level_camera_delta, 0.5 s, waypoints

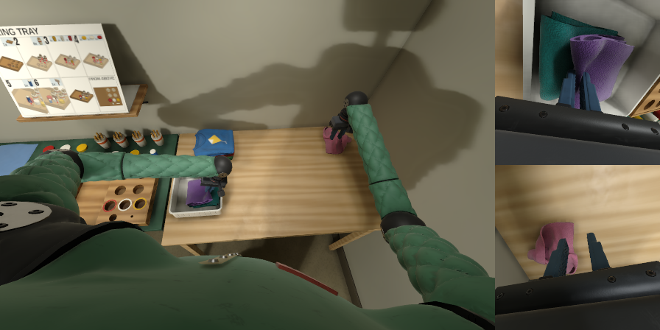R 442 724 644, 0 100 0, -99 0 -12, 30. L -190 845 410, -40 91 -5, -91 -41 -11, 9. Base. Camera 1678, 0 84 55, 100 0 0

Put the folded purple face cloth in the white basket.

R500500500 L503498500501500493520
